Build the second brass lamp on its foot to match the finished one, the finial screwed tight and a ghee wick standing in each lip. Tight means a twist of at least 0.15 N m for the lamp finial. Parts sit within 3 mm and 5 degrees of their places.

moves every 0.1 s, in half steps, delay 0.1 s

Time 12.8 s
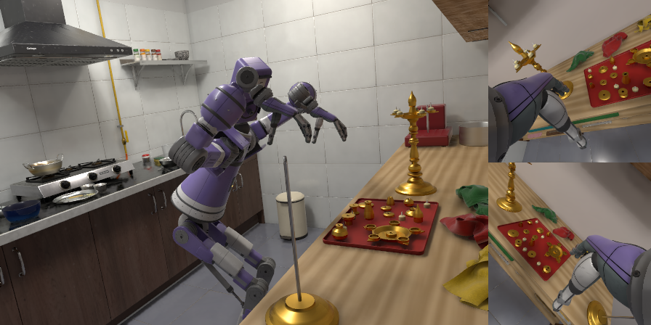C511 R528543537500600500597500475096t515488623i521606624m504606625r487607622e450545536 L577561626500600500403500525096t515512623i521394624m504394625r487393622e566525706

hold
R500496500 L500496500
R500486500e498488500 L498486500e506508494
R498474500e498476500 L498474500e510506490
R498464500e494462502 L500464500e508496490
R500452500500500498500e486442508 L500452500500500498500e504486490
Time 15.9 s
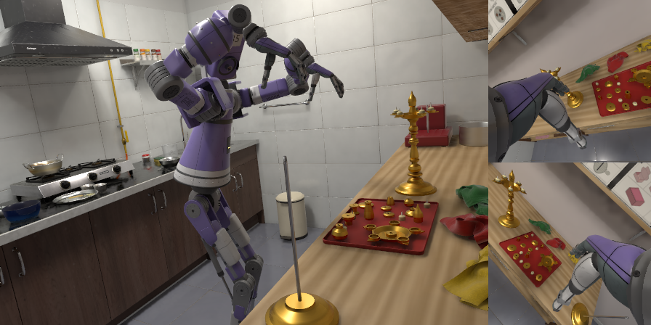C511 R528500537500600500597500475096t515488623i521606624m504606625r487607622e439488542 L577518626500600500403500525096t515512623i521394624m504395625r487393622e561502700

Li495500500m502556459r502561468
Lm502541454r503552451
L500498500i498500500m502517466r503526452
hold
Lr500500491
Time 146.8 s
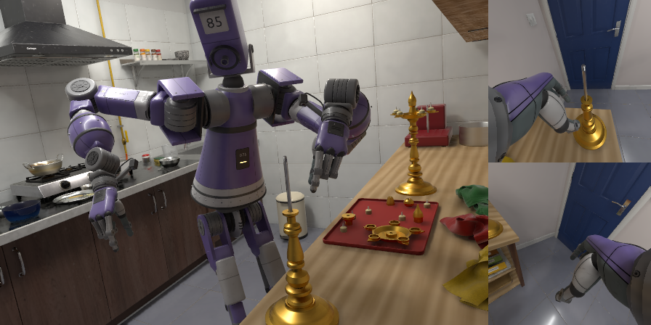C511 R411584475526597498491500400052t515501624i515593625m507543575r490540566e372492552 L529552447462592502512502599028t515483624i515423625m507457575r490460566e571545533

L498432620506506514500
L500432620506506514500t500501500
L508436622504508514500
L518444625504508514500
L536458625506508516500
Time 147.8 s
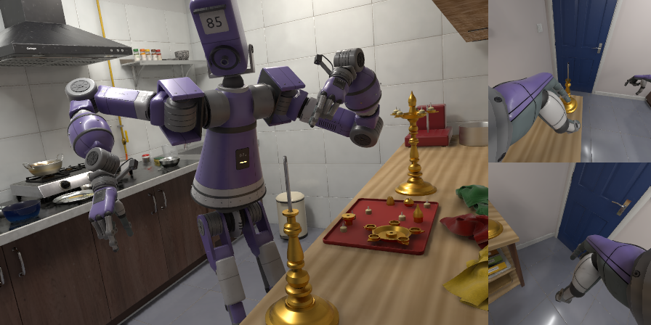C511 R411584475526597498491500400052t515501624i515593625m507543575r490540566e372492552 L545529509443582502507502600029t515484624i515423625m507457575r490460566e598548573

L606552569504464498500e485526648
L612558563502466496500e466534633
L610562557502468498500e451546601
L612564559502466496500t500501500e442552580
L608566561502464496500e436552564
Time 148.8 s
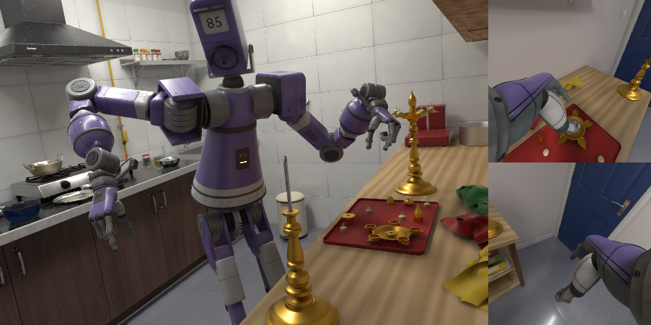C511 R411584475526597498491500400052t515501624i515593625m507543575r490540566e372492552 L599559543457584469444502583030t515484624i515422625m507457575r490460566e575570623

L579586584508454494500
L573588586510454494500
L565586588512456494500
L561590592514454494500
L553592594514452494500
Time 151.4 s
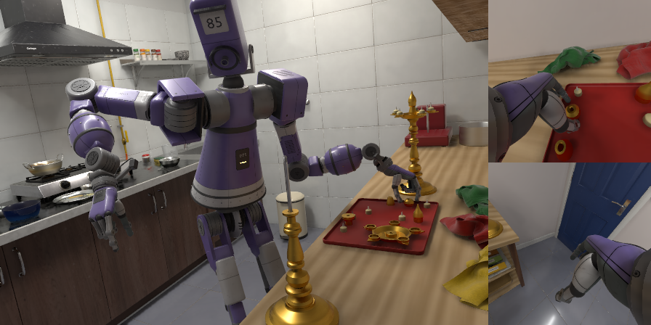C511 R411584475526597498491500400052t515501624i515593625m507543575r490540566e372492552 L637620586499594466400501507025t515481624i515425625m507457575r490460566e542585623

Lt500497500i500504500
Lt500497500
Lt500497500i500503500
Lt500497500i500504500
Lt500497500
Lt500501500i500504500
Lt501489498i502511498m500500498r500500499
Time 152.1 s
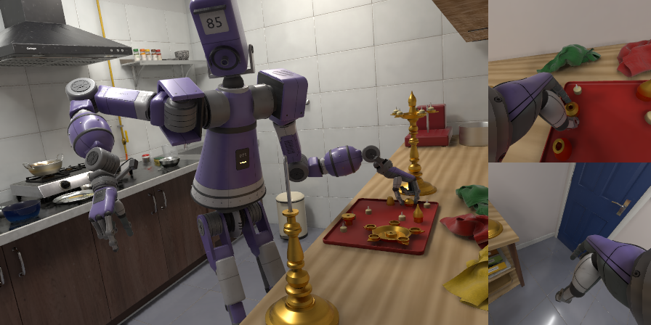C511 R411584475526597498491500400052t515501624i515593625m507543575r490540566e372492552 L637621586499594466400502507018t515477624i515430625m507457574r490460566e541585622

Lt502475492i504523492m500500497r500500497
Lt504464486i506532486m500500497
Lm500500497r500500497
Lt504465486i505532486m500500497r500500497
Lm500500497
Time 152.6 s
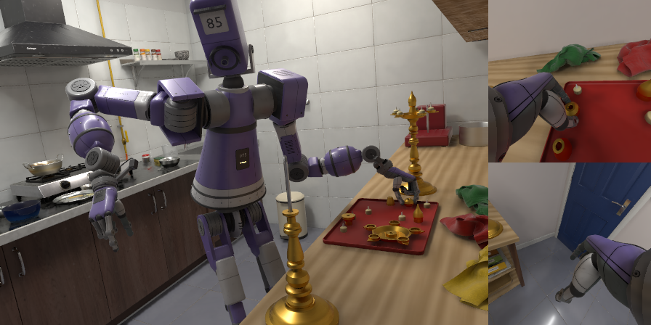C511 R411584475526597498491500400052t515501624i515593625m507543575r490540566e372492552 L637621586499594466400501507015t515474624i515433625m507456571r490460563e541585622

Lm500500497r500500497
hold
Lt506466486i503533485m500500497r500499497
L500498500
L500484500t508466486m500500497r500499498
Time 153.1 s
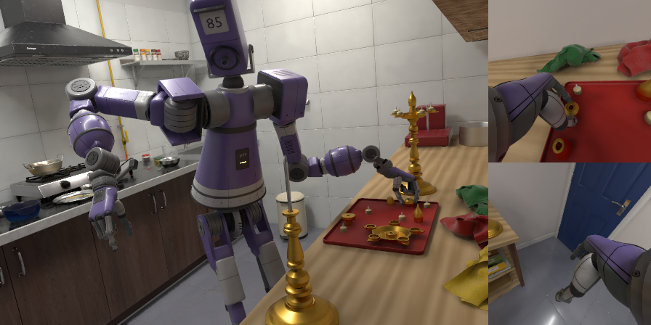C511 R411584475526597498491500400052t515501624i515593625m507543575r490540566e372492552 L637621585499594466400501507015t513474624i516433625m507456566r490459558e541585622

L500464500
L498436494i506532486m500499498r500499499
L492418488500502500500
L483420471500514500500
L471432455500526500500t504465486m500499499r500499499
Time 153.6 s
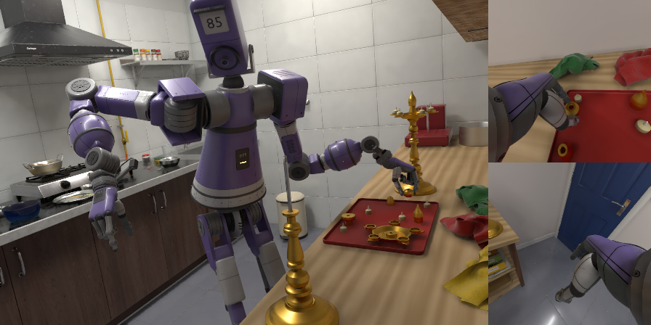C511 R411584475526597498491500400052t515501624i515593625m507543575r490540566e372492552 L636607584499594466400502508015t516474624i515433625m507455563r490458557e545583625

L460438437500536500500
L454436427500540500500
L452434423500540502500
L452436425500538502500e544488493
L450436420498540502500
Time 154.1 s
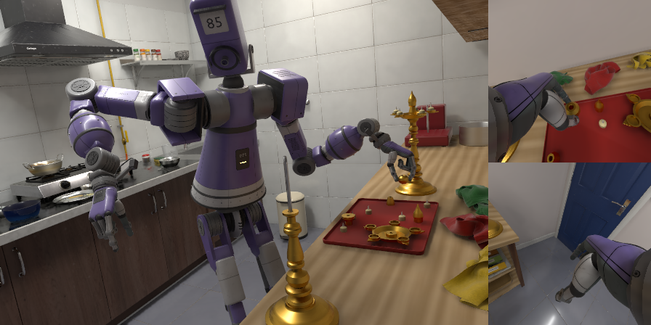C511 R411584475526597498491500400052t515501624i515593625m507543575r490540566e372492552 L625590566488594469408502540016t516474624i515433625m507455563r490457556e554580627

L450438418498540500500
L449442416500540500500
L447442414500538502500
L445446412498536502500
L445450412498534500500
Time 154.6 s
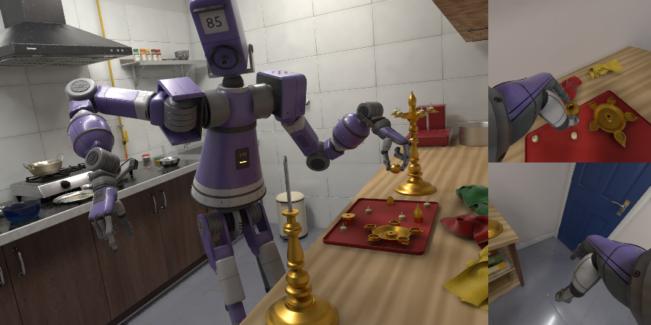C511 R411584475526597498491500400052t515501624i515593625m507543575r490540566e372492552 L610575545478594475427501569016t516474624i515433625m507455563r490457556e570575620

L443454410498530500500
L443456408498526502500e558480434
L443462408498522502500e550484425
L441464406498522500500e545482417
L439466406500522500500t503465486e537482409
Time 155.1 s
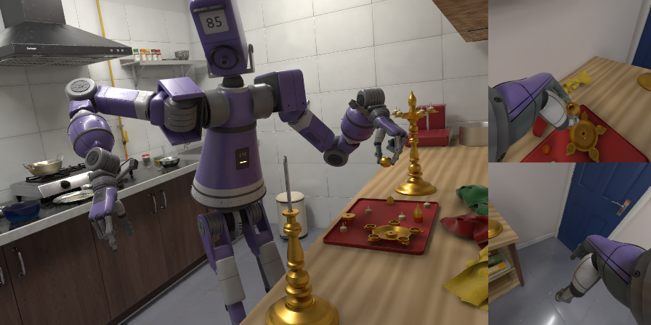C511 R411584475526597498491500400052t515501624i515593625m507543575r490540566e372492552 L595564522472594481446501584016t516474624i515433625m507455563r490457556e584570603

L441466406498520500500
L439468406498522502500
L437466406498522502500
L437466408498522500500
L435464408498522500500
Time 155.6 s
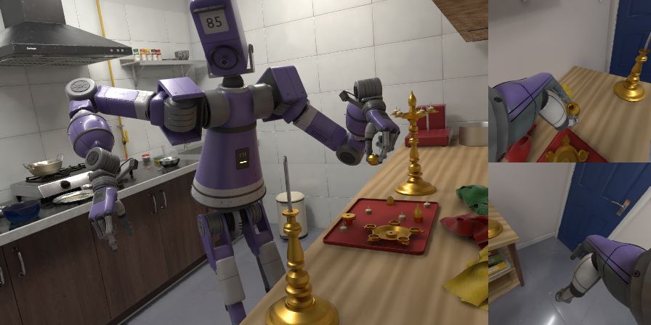C511 R411584475526597498491500400052t515501624i515593625m507543575r490540566e372492552 L580557500469594487462501593016t515474624i515433625m507455563r490457556e588565582

L433464408498522500500
L433464412498520502500
L433462414498518502500
L433462416498516500500
L431460414498516500500
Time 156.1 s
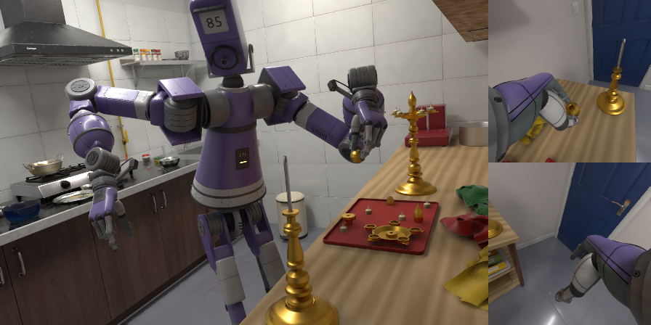C511 R411584475526597498491500400052t515501624i515593625m507543575r490540566e372492552 L563548478467594493480501598016t515474624i515433625m507455563r490457556e584557556

L430460418498514500500
L428458418498516500500e472440429
L426458418498516500500e484422439
L430458420498516502500e486412446
L430456420498516502500e466418443
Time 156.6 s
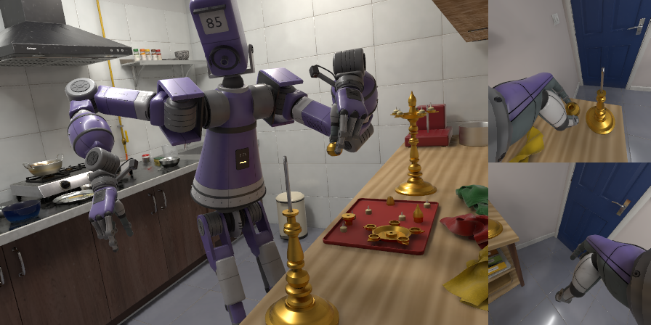C511 R411584475526597498491500400052t515501624i515593625m507543575r490540566e372492552 L544538456467594498495501600016t515474624i515433625m507455563r490457556e577542535

L430458422498516502500e444428442
L434462428498514500500
L450468444496510500500
L467482463498506502500e469464479
L485490482498502502500e490476492
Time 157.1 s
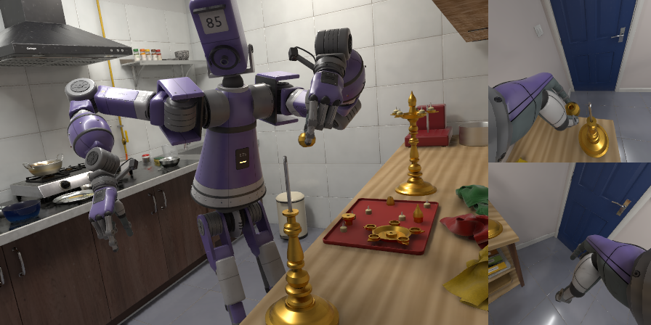C511 R410584475526597498491500400052t515501624i515593625m507543575r490540566e372492552 L526528437466594502509501600016t515474624i515433625m507455563r490457556e562521521

L494494492e500484498
L498496498498500500500
hold
L500500500
hold
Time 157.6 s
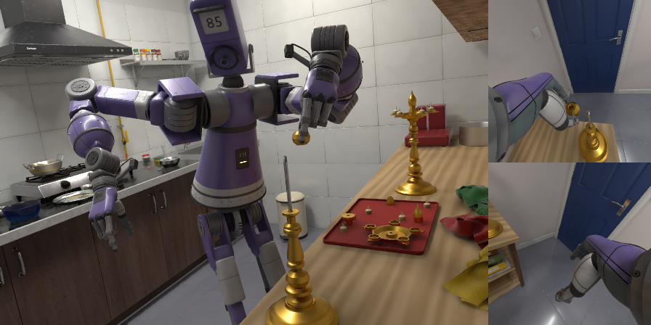C511 R411584475526597498491500400052t515501624i515593625m507543575r490540566e372492552 L525527435466594502510502600016t515474624i515433625m507455563r490457556e562519521

hold
hold
L484502502e502496500
L468504503e502492500
L458508503e500490500
L458510503502500502500e500492500
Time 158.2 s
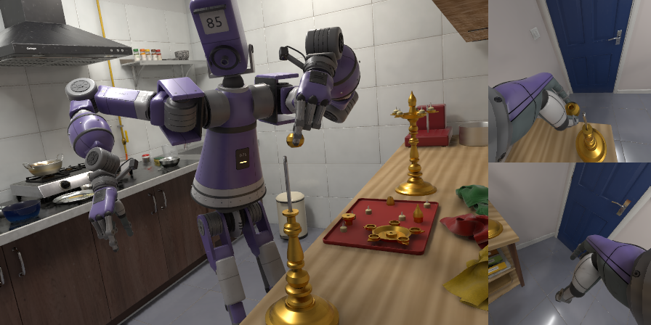C511 R411584475526597498491500400052t515501624i515593625m507543575r490540566e372492553 L519528436466594502510502600016t515474624i515433625m507455563r490457556e563518521

L474518503e500502500
L490522502e504514502
L500520500e504514502
L502522500
L500508500
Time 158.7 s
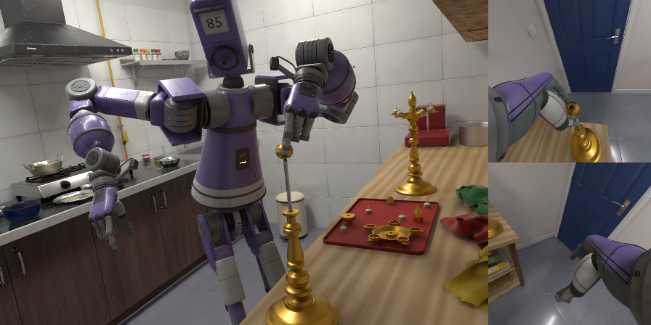C511 R411584475526597498491500400052t515501624i515593625m507543575r490540566e372492552 L516533436465594503510501600016t515474624i515433625m507455563r490457556e563520521

hold
hold
L500512500
L500528500
L502550500
L502566500
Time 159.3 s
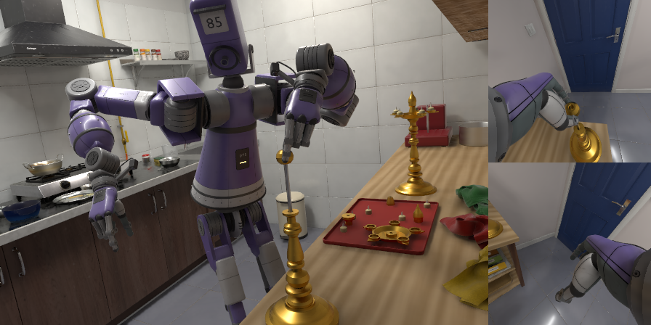C511 R411584475526597498491500400052t515501624i515593625m507543575r490540566e372492552 L516537436465594503510501600016t515474624i515433625m507455563r490457556e564524522

L500580500
L500580500
L500566500
L500550502
L500536502
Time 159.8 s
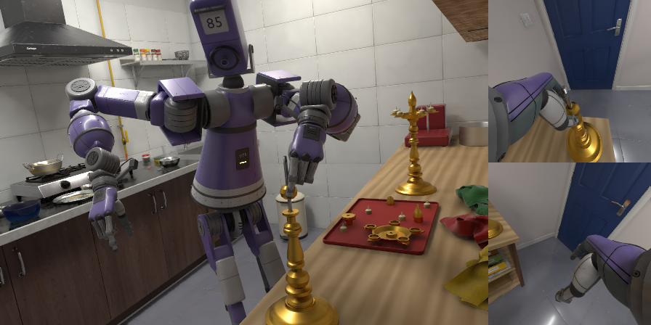C511 R411584475526597498491500400052t515501624i515593625m507543575r490540566e372492552 L516556436465594503510501600016t515474624i515433625m507455563r490457556e564535524

L500526500t503473491i504525491
L500514500t501491498i501509498
Lt500501500i500499500
Lt500501500i500499500
L500502500t500502500i500499500
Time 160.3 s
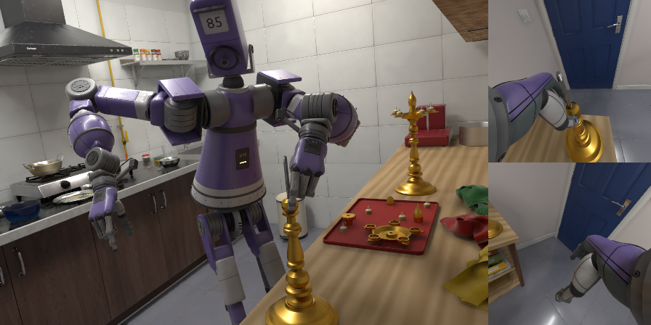C511 R411584475526597498491500400052t515501624i515593625m507543575r490540566e372492552 L516561436465594503510501600018t515476624i515431625m507455563r490457556e564537525

Lt500502500i500499500
Lt500507500i500495500m500501502r500501502
Lt500508500i500490500m500501505r500501505
Lt500506500i500492500m500501506r500503506
Lt500502500i500497500m500500506r500502506
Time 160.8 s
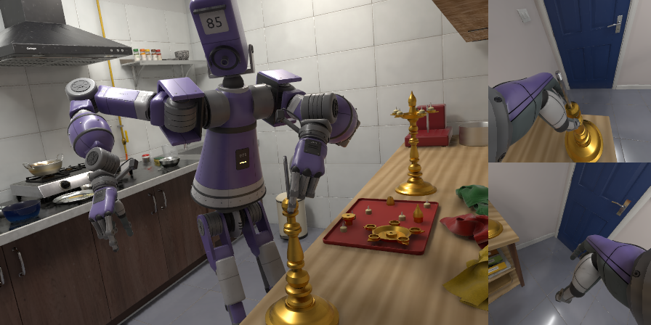C511 R411584475526597498491500400052t515501624i515593625m507543575r490540566e372492552 L516561436465594503510501600026t515482624i515426625m507456565r490458558e564537525

Lm499500506r500501505
Lm499501505r500500504
hold
Lm500500502
hold
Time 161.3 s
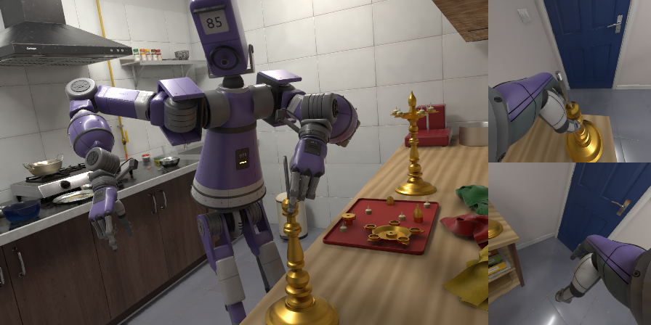C511 R411584475526597498491500400052t515501624i515593625m507543575r490540566e372492552 L516561436465594503510501600030t515484624i515422625m506457574r490460566e564537525

hold
Le492510500
Le478524499
Le470532499
L498500500e466532499
Le466528499
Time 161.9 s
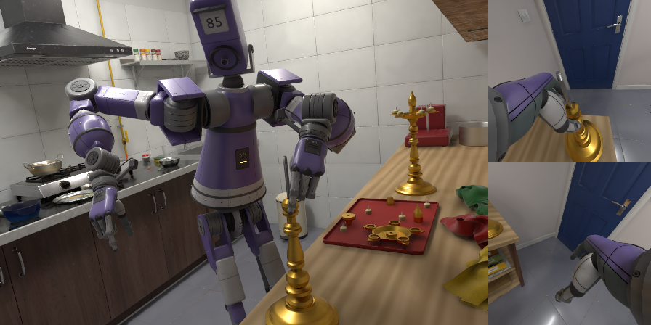C511 R411584475526597498491500400052t515501624i515593625m507543575r490540566e372492553 L516561436465594503510501600030t515484624i515422625m506456574r490460566e560541525

hold
hold
hold
hold
L516494498
L538486499e530480503
